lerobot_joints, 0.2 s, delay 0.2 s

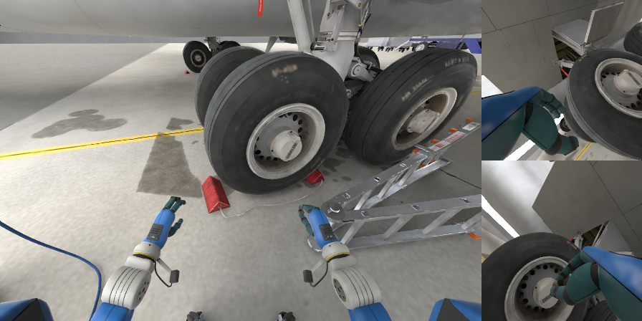R joints -27 17 -7 135 6 -14 8, 469 -209 585, 81 12 -57, 56 9 82, 2, tips 16 34 124, 16 58 125, 7 45 63. L joints -27 17 -8 135 5 -14 9, 469 208 583, 81 -13 -57, -57 9 -82, 49, tips 15 -15 124, 21 -79 125, 4 -80 125. Torso joints 253. Base. Head 0 37. Camera 136 2 1058, 80 0 -60, 0 -100 0
{"right_j1.pos": -26.6, "right_j2.pos": 17.2, "right_j3.pos": -7.2, "right_j4.pos": 135.2, "right_j5.pos": 6.3, "right_j6.pos": -14.3, "right_j7.pos": 7.5, "right_grip.pos": 3, "right_thumb_x.pos": 15.7, "right_thumb_y.pos": 34.1, "right_thumb_z.pos": 124.3, "right_index_x.pos": 15.8, "right_index_y.pos": 58.3, "right_index_z.pos": 125.2, "right_middle_x.pos": 6.9, "right_middle_y.pos": 44.7, "right_middle_z.pos": 62.9, "left_j1.pos": -26.6, "left_j2.pos": 17.5, "left_j3.pos": -7.7, "left_j4.pos": 135.2, "left_j5.pos": 4.7, "left_j6.pos": -14.5, "left_j7.pos": 9.4, "left_grip.pos": 52, "left_thumb_x.pos": 15.4, "left_thumb_y.pos": -14.7, "left_thumb_z.pos": 124.0, "left_index_x.pos": 21.1, "left_index_y.pos": -78.8, "left_index_z.pos": 125.2, "left_middle_x.pos": 4.2, "left_middle_y.pos": -79.6, "left_middle_z.pos": 125.3, "t1.pos": 253.5, "forward.pos": 0.0, "left.pos": 0.0, "turn_left.pos": 0.0, "pan.pos": 0.0, "tilt.pos": 37.2}

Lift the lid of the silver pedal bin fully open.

{"right_j1.pos": -26.6, "right_j2.pos": 17.3, "right_j3.pos": -7.1, "right_j4.pos": 135.2, "right_j5.pos": 6.4, "right_j6.pos": -14.2, "right_j7.pos": 7.6, "right_grip.pos": 1, "right_thumb_x.pos": 15.7, "right_thumb_y.pos": 47.1, "right_thumb_z.pos": 120.3, "right_index_x.pos": 17.7, "right_index_y.pos": 45.7, "right_index_z.pos": 120.5, "right_middle_x.pos": 6.9, "right_middle_y.pos": 44.7, "right_middle_z.pos": 62.8, "left_j1.pos": -26.5, "left_j2.pos": 17.5, "left_j3.pos": -7.8, "left_j4.pos": 135.3, "left_j5.pos": 4.6, "left_j6.pos": -14.6, "left_j7.pos": 9.3, "left_grip.pos": 52, "left_thumb_x.pos": 15.2, "left_thumb_y.pos": -14.6, "left_thumb_z.pos": 123.9, "left_index_x.pos": 21.0, "left_index_y.pos": -79.0, "left_index_z.pos": 125.2, "left_middle_x.pos": 4.2, "left_middle_y.pos": -79.4, "left_middle_z.pos": 125.4, "t1.pos": 253.5, "forward.pos": -16.5, "left.pos": 9.2, "turn_left.pos": -1.7, "pan.pos": 0.1, "tilt.pos": 37.2}
